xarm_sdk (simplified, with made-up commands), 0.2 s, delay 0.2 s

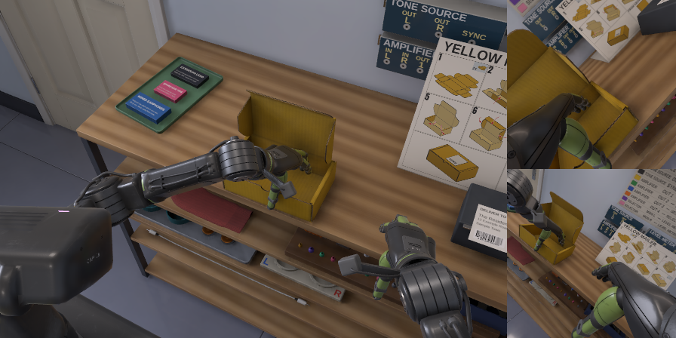R 425 -292 926, 13 22 -97, 96 22 18, 96, tips 15 -12 123, 21 106 124, 4 106 125, -13 107 122, -28 103 103. L 574 -44 822, 10 -2 -99, -96 26 -10, 96, tips 15 13 123, 21 -106 124, 4 -106 125, -13 -107 122, -28 -104 103. Base. Camera -51 -345 1704, 55 34 -76, 47 -88 -6
right.set_servo_cartesian([425.3, -292.0, 925.9, 169.4, -10.3, 105.0])
right.set_gripper_position(850)
right.move_thumb(15.0, -12.1, 123.1)
right.move_index(20.9, 105.9, 124.1)
right.move_middle(3.5, 106.5, 125.1)
right.move_ring(-12.7, 107.1, 121.7)
right.move_little(-27.9, 102.7, 103.2)
left.set_servo_cartesian([573.9, -44.2, 821.9, -174.2, 0.1, -104.9])
left.set_gripper_position(850)
left.move_thumb(15.3, 12.8, 122.8)
left.move_index(20.7, -105.9, 123.7)
left.move_middle(4.0, -106.2, 125.0)
left.move_ring(-12.6, -106.9, 121.7)
left.move_little(-27.6, -103.6, 102.6)
base.move(0.0, 0.0, 0.0)

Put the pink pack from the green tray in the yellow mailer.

right.set_servo_cartesian([425.5, -292.0, 925.3, 169.5, -10.3, 104.9])
right.move_thumb(14.9, -12.1, 123.2)
right.move_index(20.9, 106.0, 124.2)
right.move_little(-28.4, 104.6, 101.9)
left.set_servo_cartesian([577.5, -36.8, 836.7, -173.9, 0.1, -105.0])
left.move_thumb(15.1, 12.5, 123.0)
left.move_index(21.2, -105.9, 123.7)
left.move_little(-27.6, -104.1, 102.5)
base.move(0.1, 0.0, 0.0)
